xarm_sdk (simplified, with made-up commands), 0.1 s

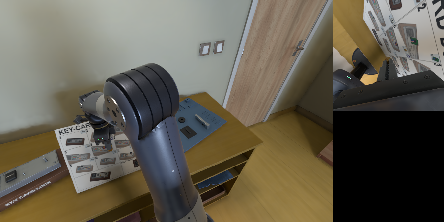R 494 76 201, 0 0 -100, 93 -38 0, 5. Base. Camera 12 105 734, 64 -43 -64, -55 -83 0
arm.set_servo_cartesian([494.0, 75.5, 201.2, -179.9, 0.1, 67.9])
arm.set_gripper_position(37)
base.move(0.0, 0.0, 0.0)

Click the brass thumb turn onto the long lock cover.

arm.set_servo_cartesian([494.5, 76.2, 200.9, -179.9, 0.3, 67.9])
arm.set_gripper_position(0)
base.move(8.9, 50.4, 0.0)
